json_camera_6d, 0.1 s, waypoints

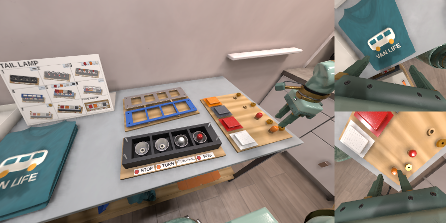R 480 35 470, -1 70 72, 36 -66 65, 40. L -505 103 249, 0 70 72, 89 33 -31, 110. Base. Head -14 46. Camera 1244, 0 -70 -72
{"right": {"position": [0.480, 0.035, 0.470], "rotation": [-0.933, -0.264, 0.245, 0.360, -0.665, 0.655], "gripper": 0.040}, "left": {"position": [-0.505, 0.103, 0.249], "rotation": [0.455, -0.637, 0.622, 0.890, 0.329, -0.314], "gripper": 0.110}, "base": [0.000, 0.000, 0.000], "head": [-0.249, 0.797]}

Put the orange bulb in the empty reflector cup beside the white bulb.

{"right": {"position": [0.503, 0.046, 0.484], "rotation": [-0.933, -0.257, 0.252, 0.360, -0.668, 0.651], "gripper": 0.040}, "left": {"position": [-0.505, 0.104, 0.249], "rotation": [0.455, -0.637, 0.622, 0.890, 0.329, -0.315], "gripper": 0.110}, "base": [0.000, 0.001, 0.000], "head": [-0.243, 0.797]}
